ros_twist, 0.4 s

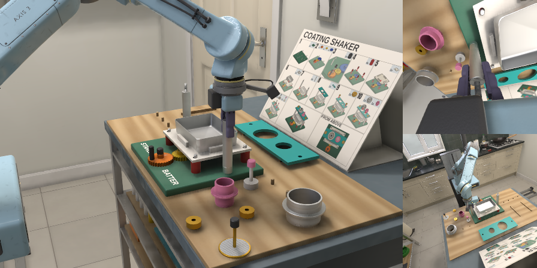R 619 -66 995, 0 0 -100, 14 99 0, 20. Camera 201 -891 1367, 36 85 -38, 92 -40 -2

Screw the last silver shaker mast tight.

twist: {linear: {x: -0.009, y: 0.006, z: 0.000}, angular: {x: 0.01, y: -0.01, z: -1.06}}
gripper: {position: 0.000}
